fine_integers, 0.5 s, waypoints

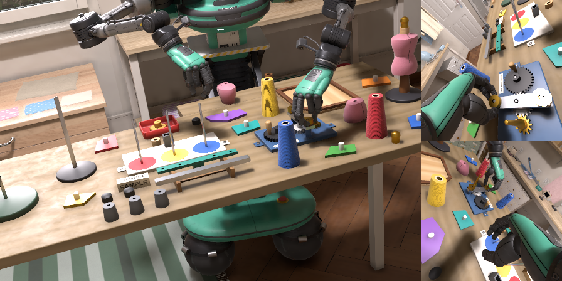R 518 -134 140, 0 0 -100, 71 71 -1, 30, tips 15 24 125, 24 69 125, 6 69 126, -10 40 66, -22 39 60. L 667 132 63, 0 -2 -100, -57 82 -2, 19, tips 10 -31 124, 24 -66 125, 6 -63 125, -10 -43 56, -22 -42 51. Camera 2001 -186 671, -91 4 -42, 11 98 -14
51785,-13433,13986,-12019,-28996,77,2987,1540,2436,12480,2356,6934,12494,593,6913,12582,-993,4030,6608,-2167,3901,5980,66674,13218,6323,9327,-29960,275,1908,1007,-3058,12355,2397,-6583,12528,600,-6349,12497,-1047,-4301,5561,-2198,-4198,5067

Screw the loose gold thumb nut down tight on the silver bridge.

51702,-13457,14028,-12017,-29002,57,3012,1506,2391,12435,2354,6939,12492,596,6903,12581,-994,4034,6564,-2146,3904,5989,66529,13037,6333,5438,-30947,273,531,1526,-3872,12187,2298,-5961,12389,640,-6018,12404,-1063,-4268,5574,-2153,-4195,5057
